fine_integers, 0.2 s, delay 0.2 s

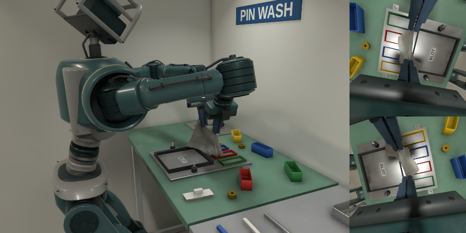R 434 -68 134, 1 37 -93, 100 -2 0, 2. L 430 24 134, 1 -23 -97, -100 1 -1, 2. Base. Camera -78 -988 484, 34 90 -27, 93 -36 -4
43417,-6824,13418,-20351,-20020,-3933,183,42995,2394,13370,20865,-21144,2606,246,0,0,0

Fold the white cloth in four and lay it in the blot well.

38263,-6907,10503,-20350,-20008,-3921,48,38027,2514,10477,20832,-21187,2520,0,-3,-2,1
